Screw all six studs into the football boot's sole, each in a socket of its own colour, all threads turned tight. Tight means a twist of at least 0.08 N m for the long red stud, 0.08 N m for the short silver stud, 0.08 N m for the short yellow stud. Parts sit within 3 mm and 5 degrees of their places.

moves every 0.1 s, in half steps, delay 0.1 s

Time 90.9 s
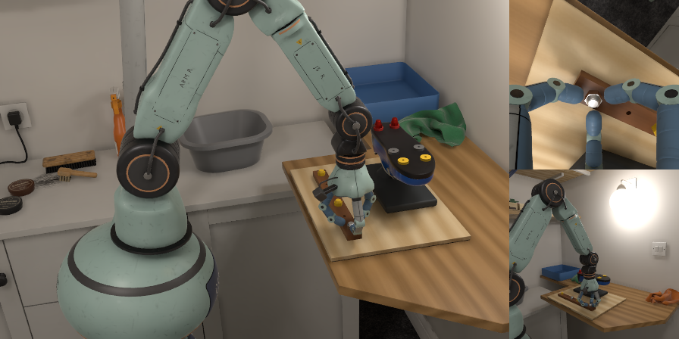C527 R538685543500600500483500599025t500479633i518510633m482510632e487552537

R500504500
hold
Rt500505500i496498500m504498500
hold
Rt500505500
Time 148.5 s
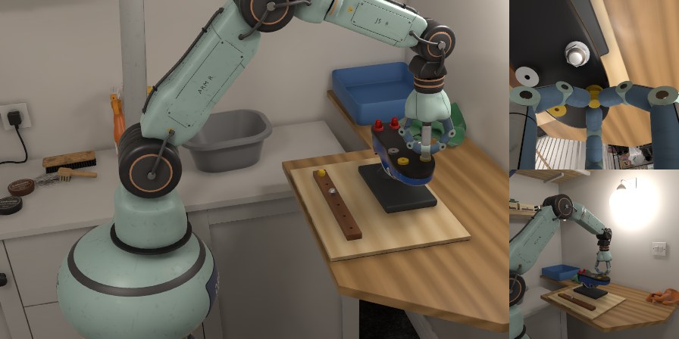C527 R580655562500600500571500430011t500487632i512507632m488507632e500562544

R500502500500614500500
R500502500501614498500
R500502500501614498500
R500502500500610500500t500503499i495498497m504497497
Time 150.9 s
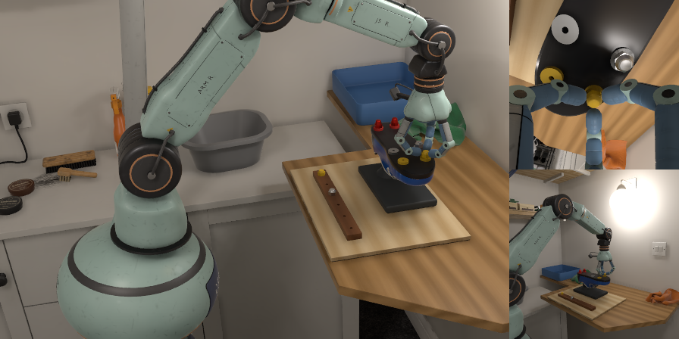C527 R580654562500600500599500512020t500482632i516509632m484509632e500561544

R500500500500386500500
R500500500500386500500
R500500500500384500500
R500500500499384502500
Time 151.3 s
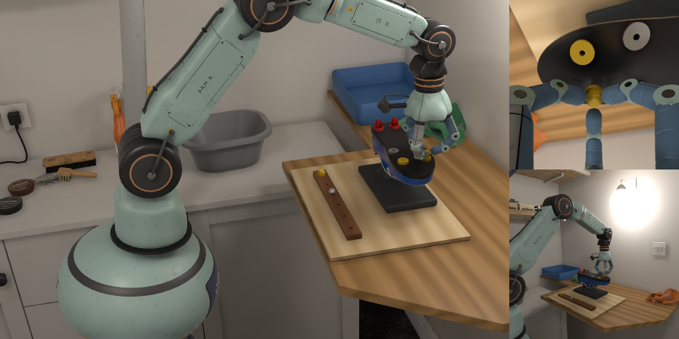C527 R580654562500600500555500583020t500482632i516509632m484509632e500561544

R500500500499386502500
R500500500500384500500
R500500500500386500500
R500500500498384499500
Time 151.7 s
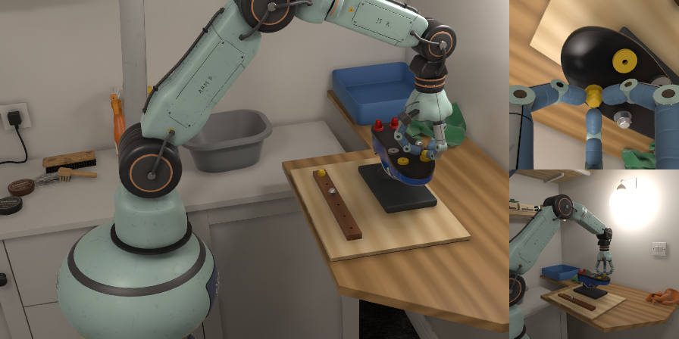C527 R580655562499600500471500596020t500482632i516509632m484509632e501562544

R500502500500384500500
R500504500500392500500t500505500i496498500m504498500
R500504500500430500500
R500500500500470500500i496498500
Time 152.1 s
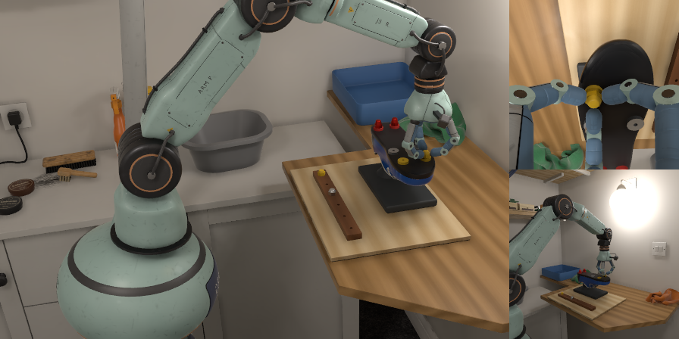C527 R580655562500600500405500531019t500483632i516508632m485508632e501562544

R500500500500492500500t500499500i495498500m504498500
Rt500499500i499500500m501500500
Rt500502499i497499498m503499498
Rt500504498i496498496m504498496
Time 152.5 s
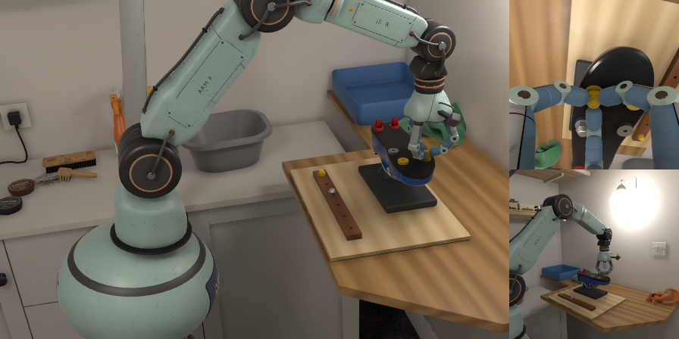C527 R580655562500600500402500518013t500485632i512507633m488507633e501562544

R500500500500508500500
R500500500500548500500m505498497
R500500500500592500500t500502499i497498498m503498498
R500500500500610500500i496498498m504498498
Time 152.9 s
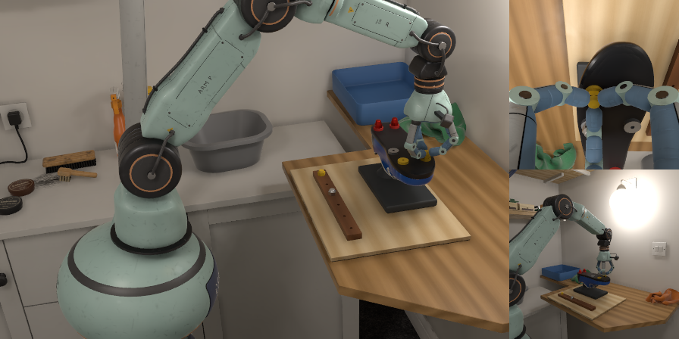C527 R580655562500600500409500542011t500486632i512507632m488507632e501562544

R500500500500614500500t500503499
R500500500500614500500
R500502500501614498500
R500502500501614498500
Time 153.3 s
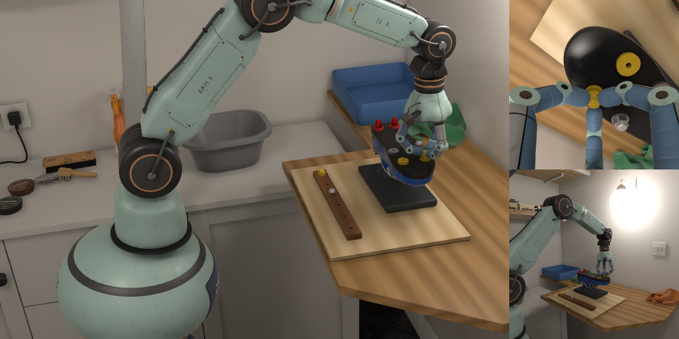C527 R580655562500600500473500596011t500487632i512507632m488507632e501562544

R500502500500618500500
R500502500500616500500
R500502500500614500500
R500502500503614499500
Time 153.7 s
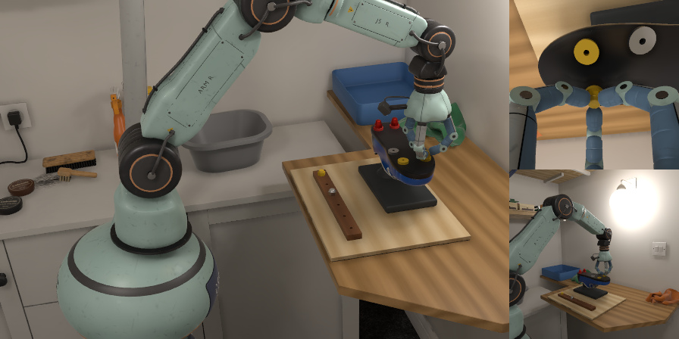C527 R580655562500600499557500582011t500487632i512507632m488507632e500562544

R500502500501614498500
R500502500500616500500
R500502500500614500500
R500502500501616498500
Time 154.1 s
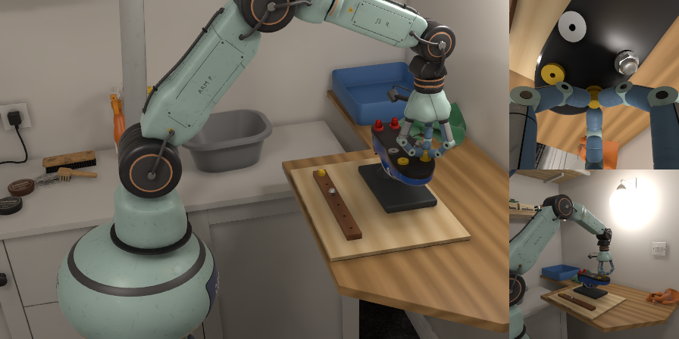C527 R580655562500600500598500520011t500487632i512507632m488507632e501562544

R500502500501616498500
R500502500503616499500
R500502500502616501500
R500502500500614500500
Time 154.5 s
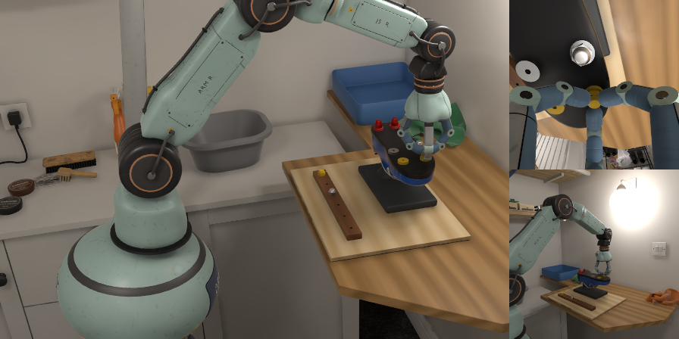C527 R580655562500600500571500430011t500487632i512507632m488507632e500562544

R500502500500616500500
R500502500501618498500
R500502500501616498500
R500502500500616500500
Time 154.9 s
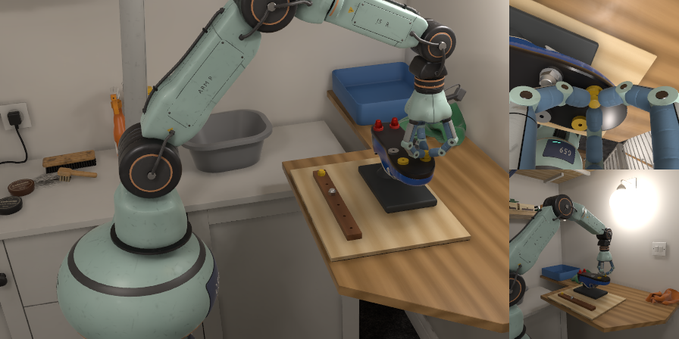C527 R580655562500600500492500400011t500487632i512507632m488507632e501562544

R500502500500608500500i496499498m503498498
R500500500500570500500t500501499i499500499m501499499
R500498500500530500500t500499500i501501500m499501500
Rt500496500i503502500m497502500
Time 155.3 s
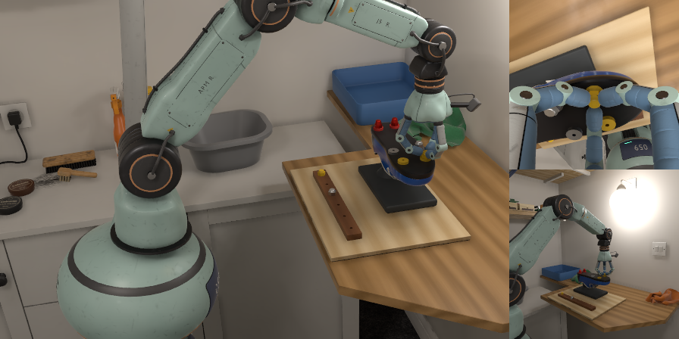C527 R580655562500600500433500425011t500487632i512507632m488507632e501562544

Ri503502500m496502500
Ri503502500m497501500
Rt500498500i502501500
R500500500500492500500
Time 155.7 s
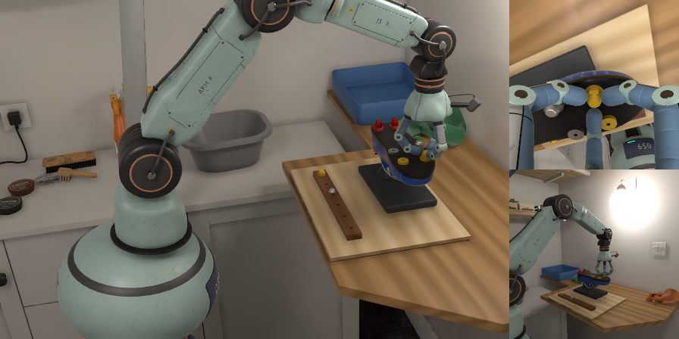C527 R580655562500600500432500426019t500483632i515509632m485509632e501562544

R500500500500452500500
R500500500500408500500
R500500500500390500500
R500500500500386500500
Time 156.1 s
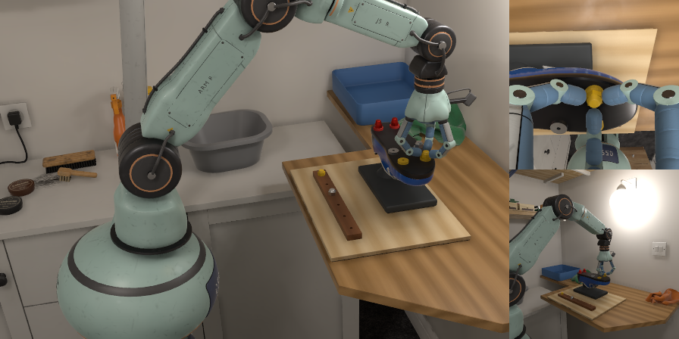C527 R580655562500600500473500404020t500482632i516509632m485509632e501562544

R500500500500386500500
R500500500500386500500
R500500500499384502500
R500500500499386502500
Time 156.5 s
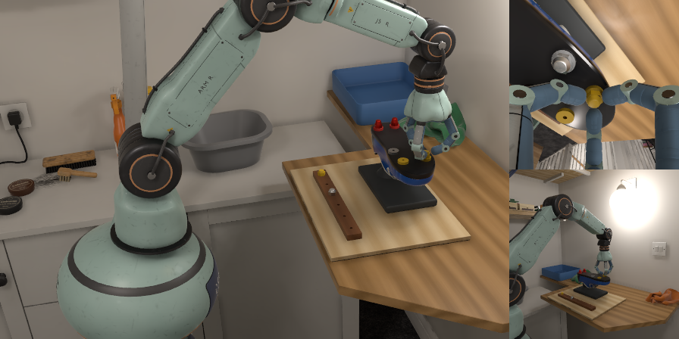C527 R580655562500600500556500417020t500482632i516509632m485509632e500562544

R500500500500386500500
R500500500500386500500
R500500500500384500500
R500500500500384500500
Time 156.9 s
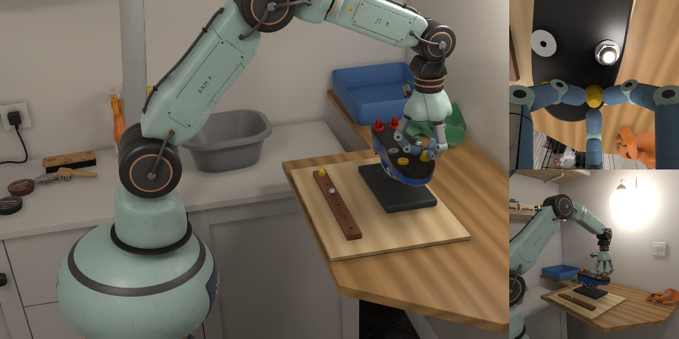C527 R580655562500600500599500489020t500482632i516509632m485509632e500562544

R500500500500384500500
R500500500497384501500
R500500500497384501500
R500500500500386500500
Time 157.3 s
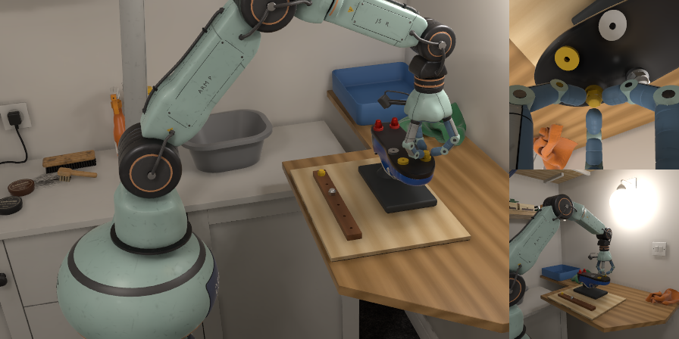C527 R580655562500600500571500570020t500482632i516509632m485509632e500562544

R500500500500386500500
R500500500499386502500
R500502500499384502500
R500502500500386500500
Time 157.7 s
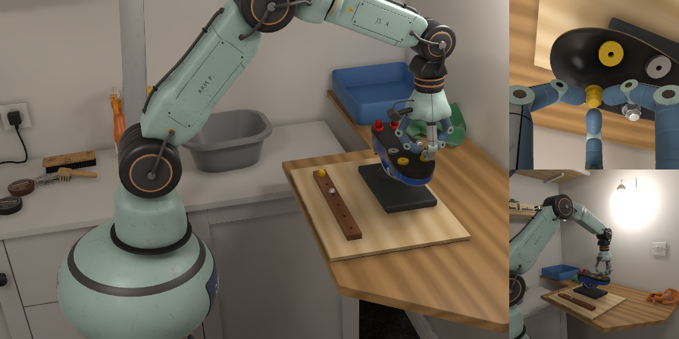C527 R580655562500600500493500600020t500482632i516509632m485509632e501562544

R500500500500384500500
R500498500500384500500
R500502500500386500500
R500504500500390500500t500505500i496498500m504498500
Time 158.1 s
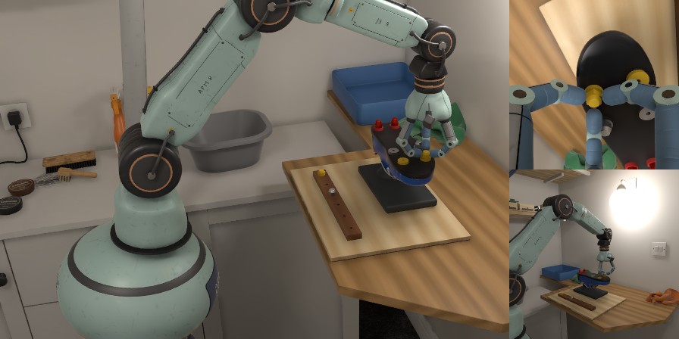C527 R580655562500600500419500558020t500482632i516509632m485509632e501562544

R500502500498430499500
R500500500498470499500i496497500
Rt500504500i496497500m504498500
Rt500500499i498499498m501499499
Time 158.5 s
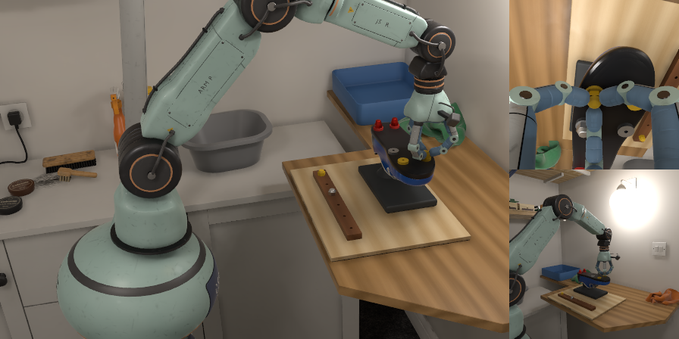C527 R580655562500600500402500518013t500486632i513508633m487507632e501562544

Rt500502498i496497496m504498497
hold
R500502500500508500500t500504498i496497497m505498497
R500502500500544500500i496498498m504498498
R500502500502582501500
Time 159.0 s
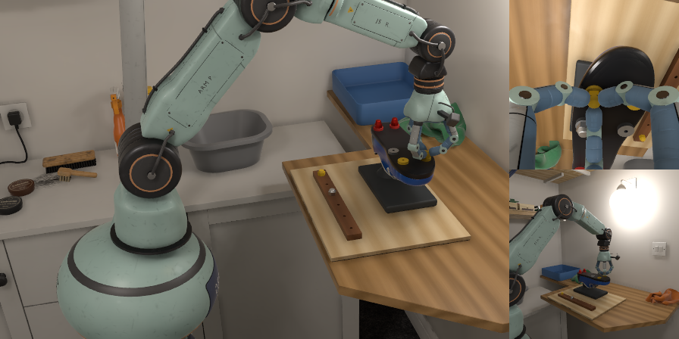C527 R580655562500600500402500519011t500486632i512507632m488507632e500562544

R500504500502598501500
R500504500500602500500m504497498
R500504500500604500500
R500504500500604500500
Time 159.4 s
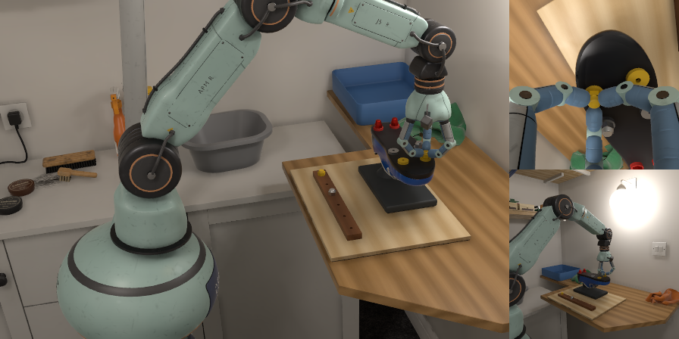C527 R580655562500600500437500577011t500486632i512507632m488507632e501562544

R500504500500604500500
R500506500500604500500
R500506500500602500500
R500506500500604500500
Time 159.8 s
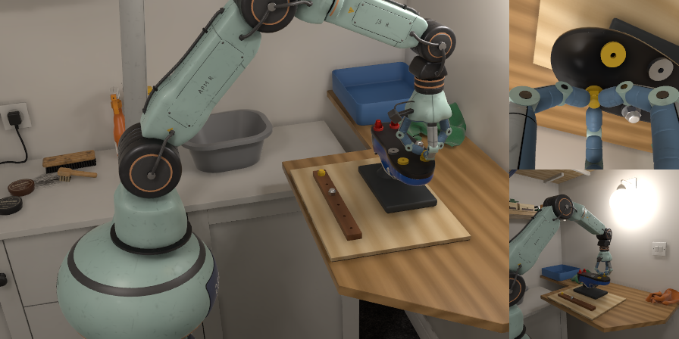C527 R580655562500600500500500600011t500486632i512507632m488507632e501562544

R500506500500604500500
R500506500500606500500
R500506500501604498500
R500506500501604498500
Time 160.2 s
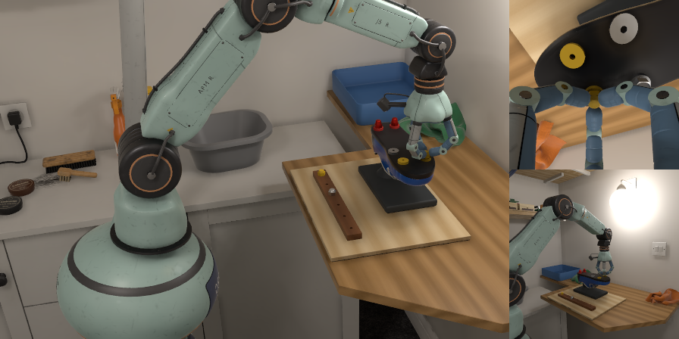C527 R580655562500600500577500564011t500487632i512507632m488507632e501562544

R500506500502604501500
R500506500502602501500
R500506500500604500500
R500506500500600500500
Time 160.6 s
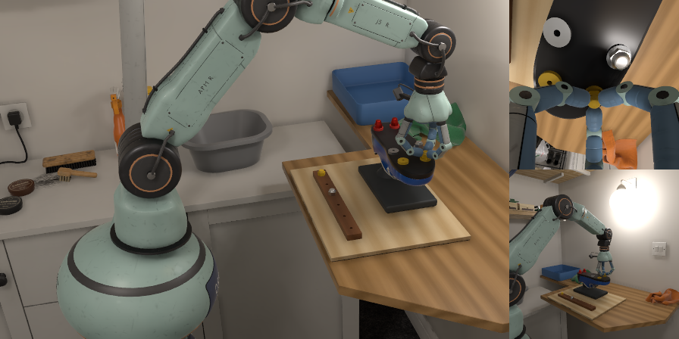C527 R580655562500600500600500502011t500487632i512507632m488507632e501562544

R500506500500574500500
R500506500500544500500
R500506500500530500500
R500506500500526500500
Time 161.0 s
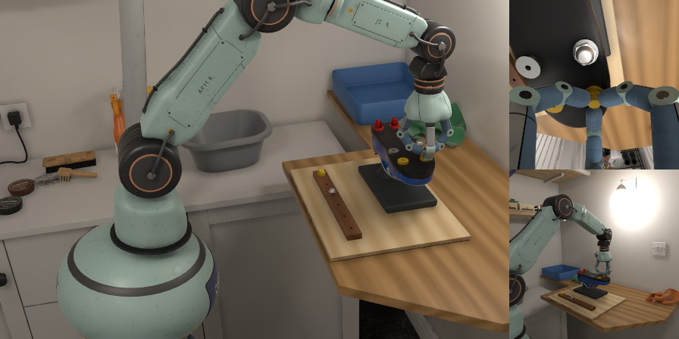C527 R580655562500600500580500440011t500487632i512507632m488507632e501562544

R500506500500528500500
R500506500500528500500
R500506500500528500500
R500506500500528500500
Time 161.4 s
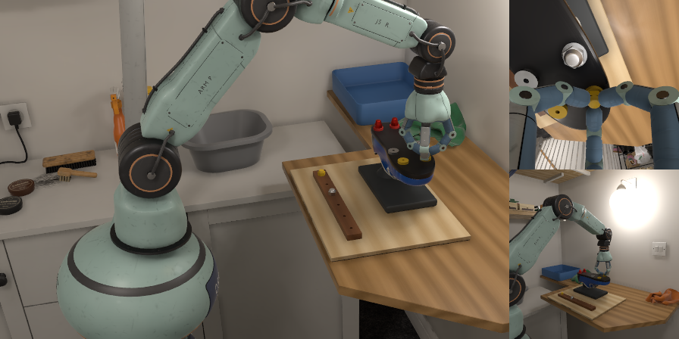C527 R580655562500600500566500425011t500487632i512507632m488507632e501562544

R500506500500528500500
R500506500500526500500
R500506500500528500500i495498498m505495497
R500506500500526500500t500504498i494497497m505495496
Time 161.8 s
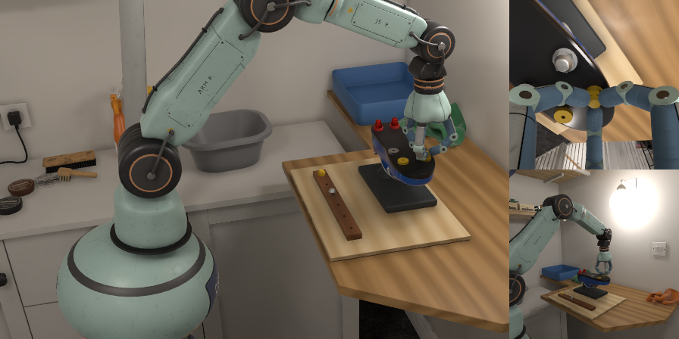C527 R580655562500600500549500413011t500486632i512507632m489507632e500562544

R500506500502520501500
R500506500502514501500t500506497i492497496m506494495
R500506500499510502500
R500506500499510502500t500507496i491496495m508493494
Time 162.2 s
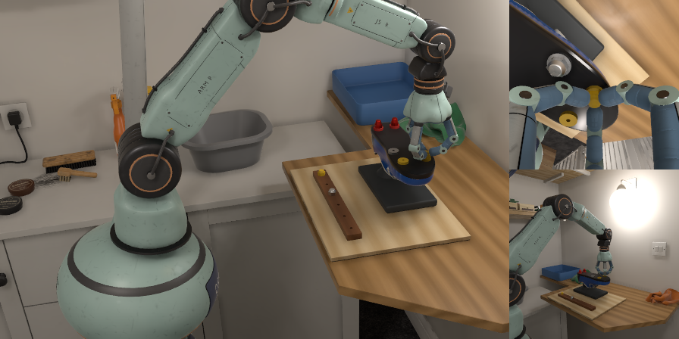C527 R580655562500600501535500406011t500486632i513507632m489507632e500562544

R500506500500510500500
R500500500500496500500t500508496i489495494m509492493
hold
hold
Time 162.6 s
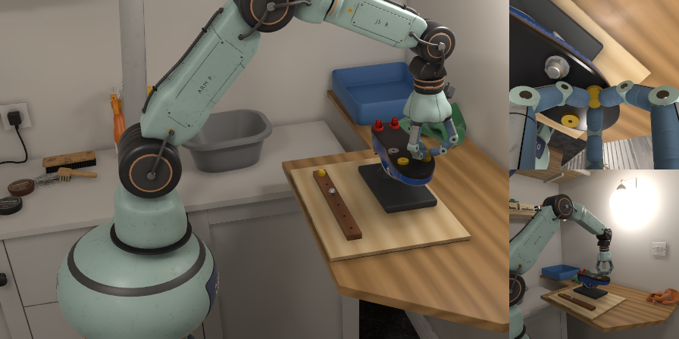C527 R580655562500600500533500405011t500487632i512507632m489507632e500562544

R500502500t500508495i489495493m510492492
hold
R500500500500500500500t500504497i494497497m505496496
R500498500500498500500t500500501i499500500m501500500
Rt500498500i502501500m498501500
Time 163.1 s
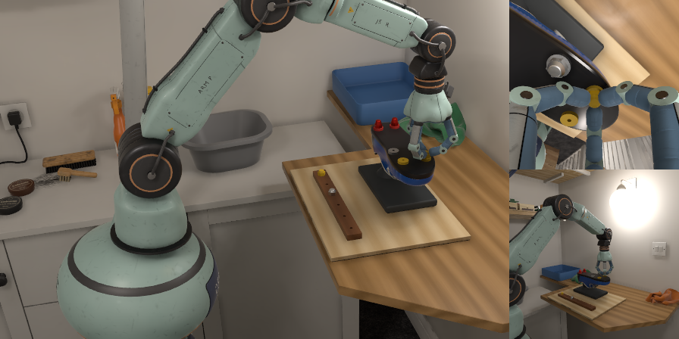C527 R580655562500600500534500406011t500487633i512507633m489507632e501562544

R500498500500498500500t500495500i504502500m496502500
hold
Rm497502500
hold
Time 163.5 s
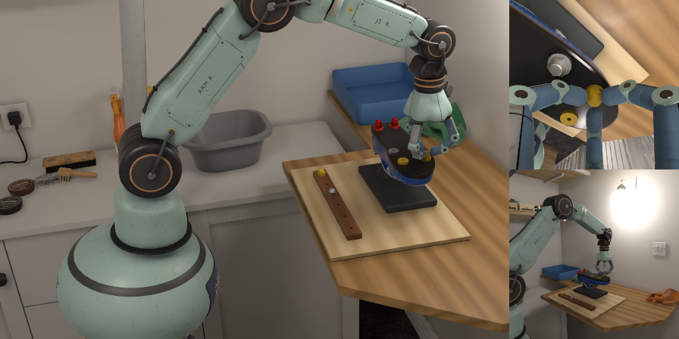C527 R580655562500600500536500407019t500482633i515509633m485508632e500562544

R500496500t500497500i503502500m497502500
R500486500
R495474502500486500500
R487466504500462500500
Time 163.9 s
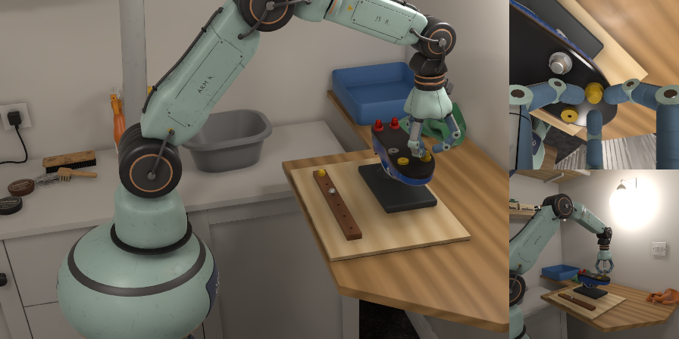C527 R580652562500600500537500407024t500480633i518510633m483510632e500561544

R468466511500436500500
R443472521498412499500
R424484527498394499500
R415496531499390502500
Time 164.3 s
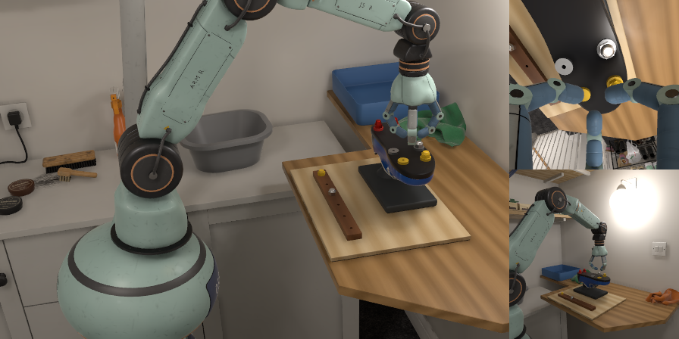C527 R571646565501600500580499440026t500479633i518511633m482511633e493556544

R415508531499392502500
R416516530499390502500
R420526527499392502500
R421538528499390502500
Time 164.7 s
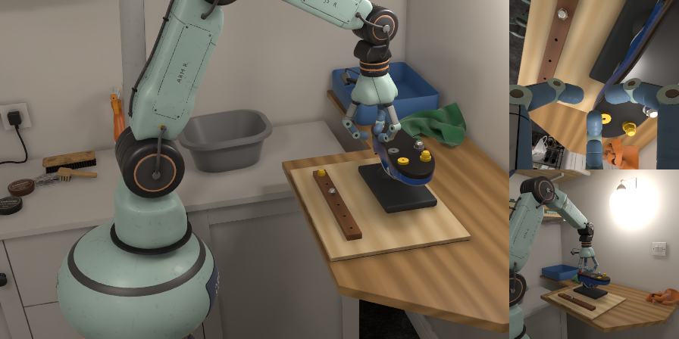C527 R552648572501600500598499519026t500479633i518511633m482511633e480548544

R428550527499392502500
R436560524499392502500
R448568519499392502500
R462576514499390502500
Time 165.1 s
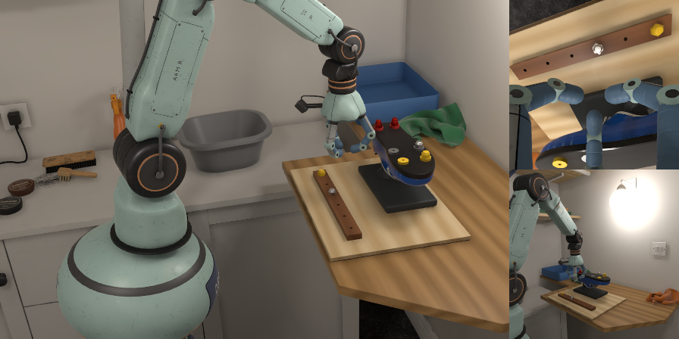C527 R537660578501600500553500585026t500479633i518511633m482511633e474546545

R472576511499400502500
R484564505500424500500
R492552503500448500500
R497536501500478500500
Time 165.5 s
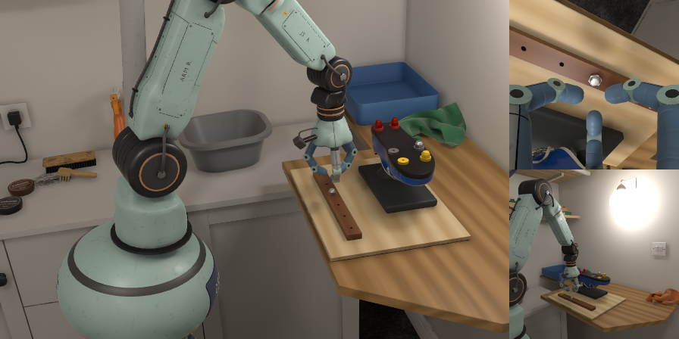C527 R532675580500600500489500599026t500479633i518511633m482511633e479549549

R497522501
R500508500
hold
hold
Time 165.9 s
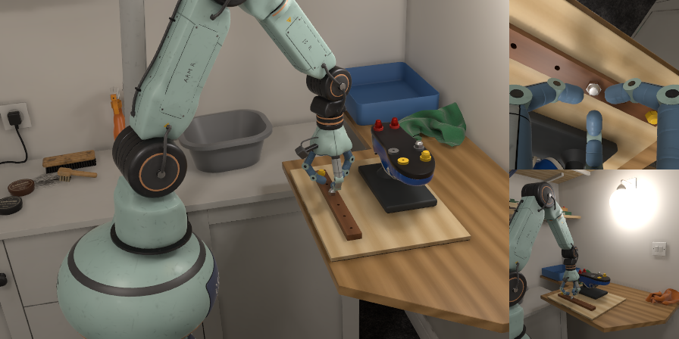C527 R532679580500600500483500599026t500479633i518511633m482511633e482550551

hold
R500514500
R500526500
R501528498
R501524498
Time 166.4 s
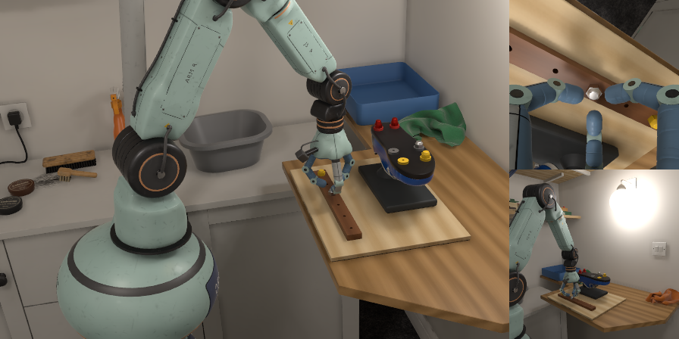C527 R532682580500600500483500599026t500479633i518511633m482511633e484552551

R500518500
R500510500
R500506500
R500504500
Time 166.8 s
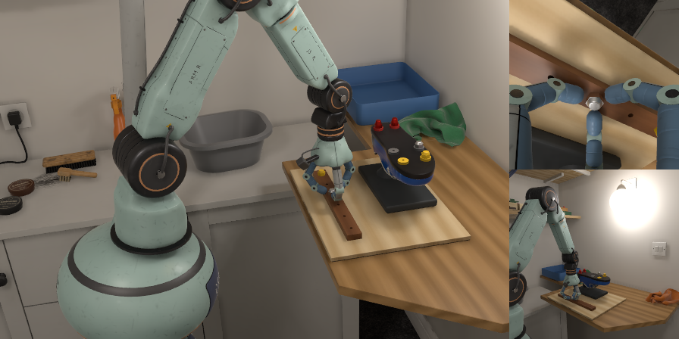C527 R532686579500600500483500599026t500479633i518511633m482511633e487553553

Rt500506500i496497500m504497500
hold
hold
Rt500503500i496498500m504498500
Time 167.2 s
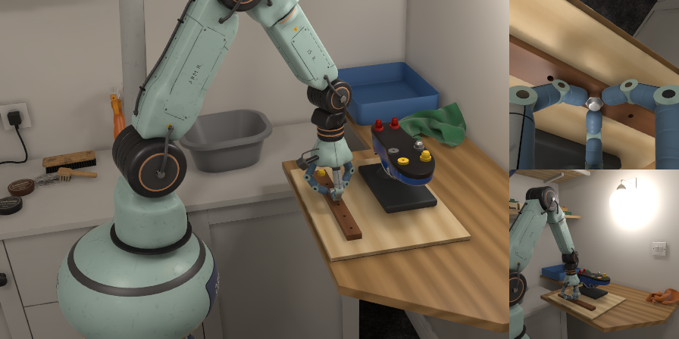C527 R532686579500600500483500599017t500484632i515509632m485508632e487553553

Rt500500499i498499499m502499499
Rt500502498i496498497m504498497
Rt500502498i496498497m504498497
Rt500503499i496498498m504498498
hold
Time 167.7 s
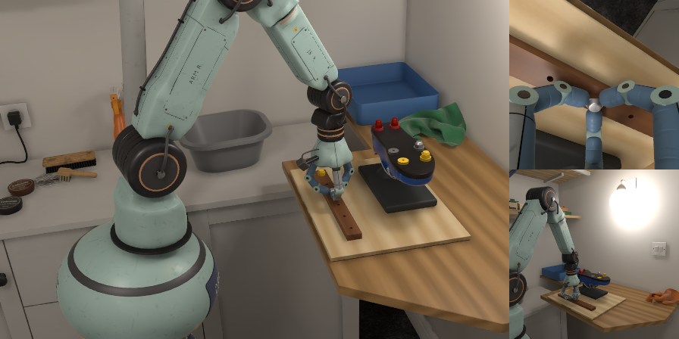C527 R532686579500600500483500599013t500486631i513507631m487507631e487554553

hold
R500494500
R500486500
R500470500
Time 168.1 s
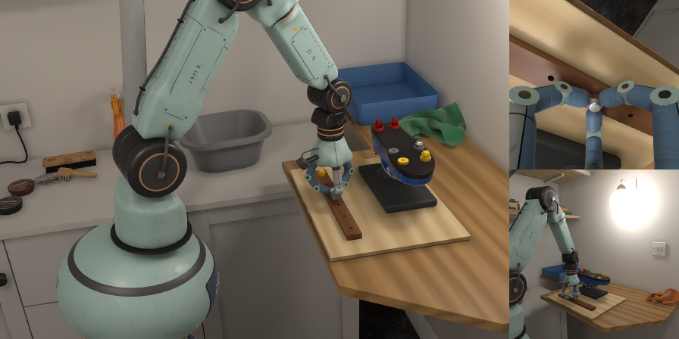C527 R532686579500600500484500599013t500486632i513507631m487507631e487553553

R502452501500498500500
R507430499500488500500
R513418497500474500500
R523408494499460502500
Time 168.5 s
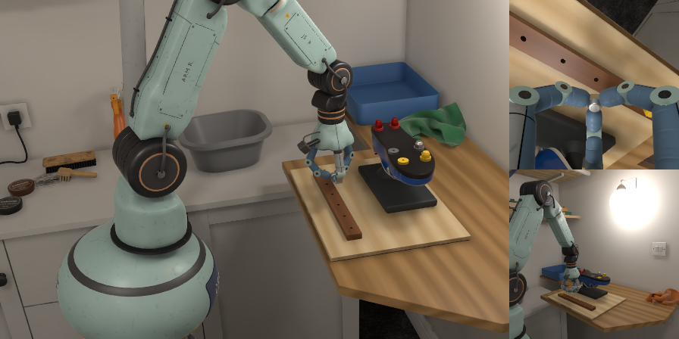C527 R533673579501600500477500597013t500486632i513507631m487507631e481549549

R536406491499450502500
R553414488500446500500
R569424487500446500500
R581446485499446502500
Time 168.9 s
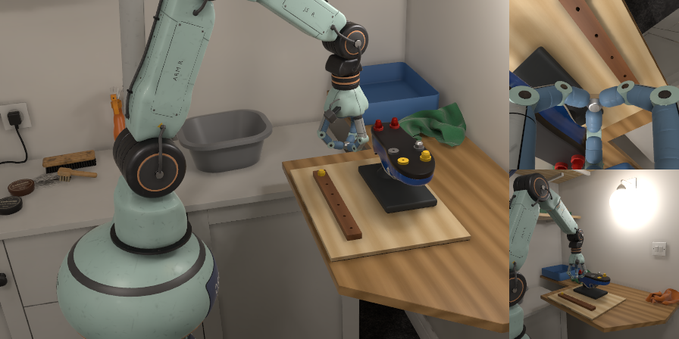C527 R542654577500600500443500582013t500486632i513507631m487507631e474546545

R589466482498444499500
R582488483498444499500
R563504487500448500500
R544512493500458500500
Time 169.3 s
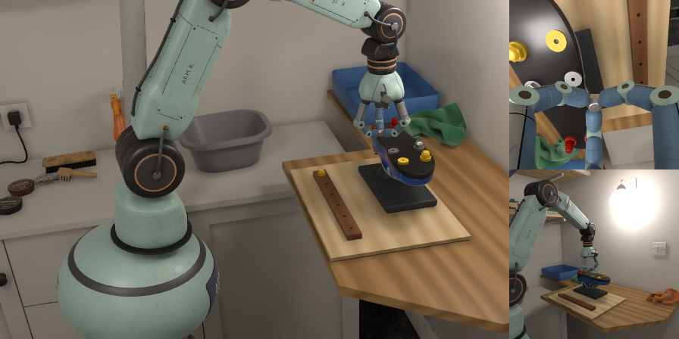C527 R558647574500600500417500556013t500486632i513507631m487507631e483550546

R528514494499468497500
R513510497499482497500
hold
hold
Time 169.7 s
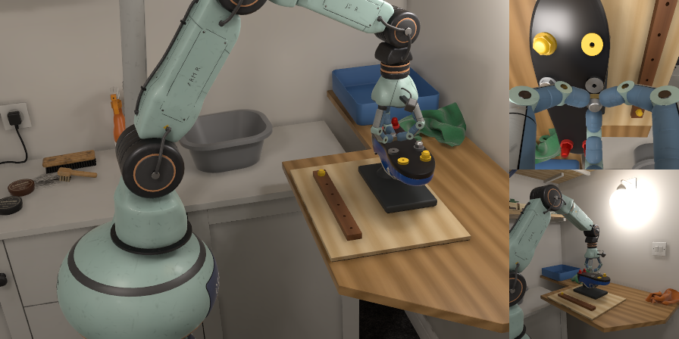C527 R565650572500600500406500534013t500486632i513507631m487507631e489553546

R501510498
R503518495
R503520495
R501516498
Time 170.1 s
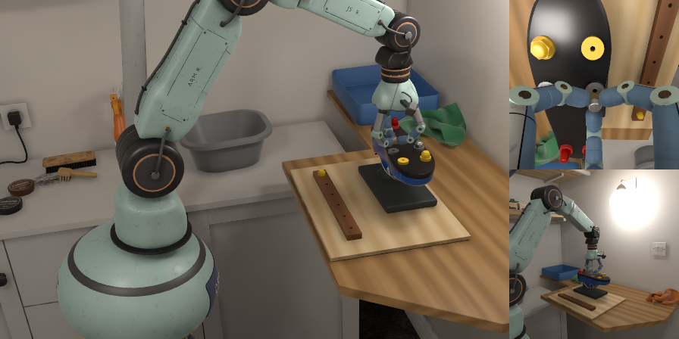C527 R565652572500600500406500534013t500486632i513507631m487507631e490554546

R500512500
R500508500
R500506500i497497498
R500504500
